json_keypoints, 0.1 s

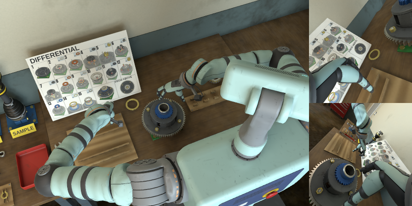R 400 13 174, 1 1 -100, 50 86 1, 81, tips 13 -9 104, 18 84 106, 4 88 106. L 470 255 72, 1 -1 -100, -91 41 -1, 26, tips 17 -13 106, 14 -66 93, 5 -36 63. Base. Camera -173 298 1180, 49 -18 -85, -37 -93 -1
{"right": {"points": [398.8, 12.6, 293.8, 374.3, -30.3, 173.4, 424.9, 56.7, 174.2], "thumb": [12.6, -9.0, 103.7], "index": [17.8, 83.9, 105.9], "middle": [3.8, 88.1, 105.6]}, "left": {"points": [469.4, 255.6, 192.1, 449.0, 264.1, 71.9, 491.1, 245.3, 72.2], "thumb": [16.6, -12.7, 105.9], "index": [13.6, -66.5, 92.5], "middle": [4.8, -36.3, 62.8]}, "base": [0.0, 0.0, 0.000]}

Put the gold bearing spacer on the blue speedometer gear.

{"right": {"points": [419.8, -33.2, 279.3, 395.1, -76.0, 158.9, 445.7, 11.0, 159.7], "thumb": [13.3, -8.9, 104.5], "index": [18.0, 87.4, 104.5], "middle": [3.9, 88.6, 105.5]}, "left": {"points": [494.7, 213.3, 177.3, 476.2, 224.9, 56.7, 517.4, 196.6, 58.0], "thumb": [13.3, -4.7, 95.4], "index": [14.6, -57.5, 91.5], "middle": [4.8, -36.4, 63.4]}, "base": [0.0, 0.1, 0.000]}
